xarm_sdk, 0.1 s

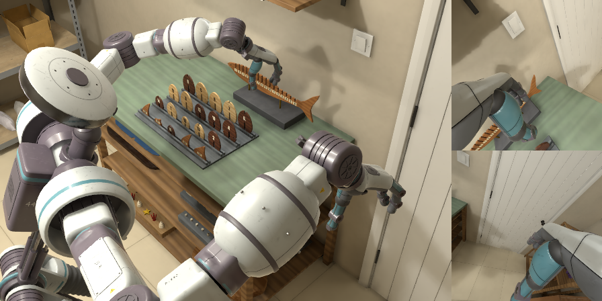R 616 -560 516, 0 0 -100, 100 0 0, 119, tips 21 -14 152, 30 130 154, 6 130 155. L 828 292 285, 0 0 -100, -100 -1 0, 61, tips 21 -17 153, 30 -99 155, 6 -98 155. Base. Camera 58 -1144 1360, 29 70 -65, 91 -41 -3
right.set_servo_cartesian([615.6, -560.1, 516.0, 179.9, 0.0, 90.0])
right.set_gripper_position(850)
right.move_thumb(21.3, -13.6, 151.9)
right.move_index(30.0, 129.6, 153.6)
right.move_middle(5.7, 130.2, 154.5)
left.set_servo_cartesian([828.5, 292.2, 285.0, 179.9, -0.1, -89.3])
left.set_gripper_position(439)
left.move_thumb(21.1, -16.8, 153.2)
left.move_index(29.7, -98.9, 154.9)
left.move_middle(6.0, -98.2, 154.5)
base.move(0.0, 0.0, 0.0)

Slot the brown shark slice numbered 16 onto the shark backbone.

right.set_servo_cartesian([615.5, -560.0, 515.9, 180.0, 0.0, 90.0])
left.set_servo_cartesian([835.9, 347.1, 271.0, 180.6, 0.1, -87.3])
left.set_gripper_position(313)
left.move_thumb(21.1, -25.8, 153.2)
left.move_index(29.7, -87.9, 154.9)
left.move_middle(6.0, -87.2, 154.5)
base.move(0.0, 0.2, 0.0)
